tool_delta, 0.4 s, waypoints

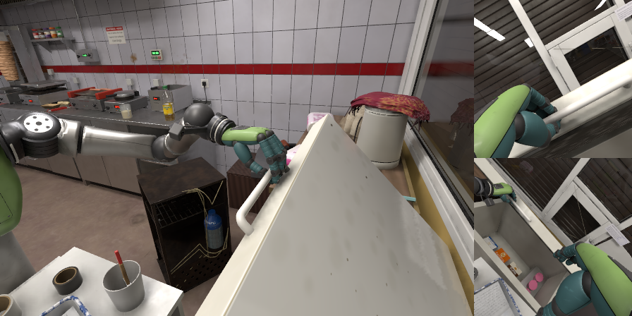R -375 -11 214, 0 100 0, 99 0 -16, 96, tips 15 -12 123, 21 106 124, 4 106 125, -13 107 122, -28 104 102. L 59 248 410, 45 77 -44, -71 61 35, 0, tips 15 -44 122, 21 -54 125, 4 -47 123, -12 -50 120, -27 -59 109. Camera 1459, -2 44 90, 100 4 0

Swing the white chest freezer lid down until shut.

R500499500500500500500 L496601518499501498500t503474486i498524488m501506496r500500500l500506498
